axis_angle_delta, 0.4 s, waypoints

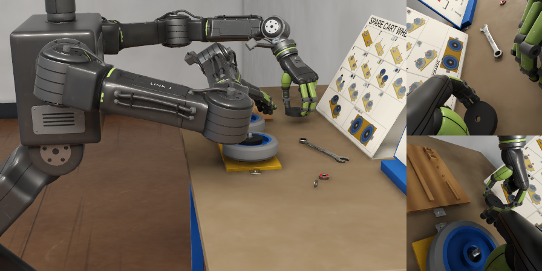R 430 104 33, 1 17 -99, 80 60 11, 96, tips 16 -34 109, 21 124 112, 4 125 114, -12 125 109, -29 120 89. L 591 194 36, 0 0 -100, -50 87 0, 51, tips 15 -14 125, 24 -80 125, 6 -80 125, -10 -43 56, -22 -42 51. Base. Camera 200 -1458 508, 8 95 -31, 100 -9 -2

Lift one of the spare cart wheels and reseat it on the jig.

right position: 0.1 0.0 3.6; rotation: 0.46 -0.79 -0.41 0.1; thumb: -0.1 0.1 0.1; index: 0.0 0.0 0.0; middle: 0.0 0.1 -0.1; ring: 0.0 -0.1 0.1; little: 0.0 0.0 0.0
left position: 0.0 0.0 0.0; rotation: 1.00 0.07 0.00 0.1; gripper: 3.7; thumb: 0.1 -1.3 -0.1; index: -0.1 0.6 -0.1; middle: 0.0 0.6 -0.1; ring: 0.0 0.0 0.0; little: 0.1 0.0 0.0
base: 0.0 0.0 0.0
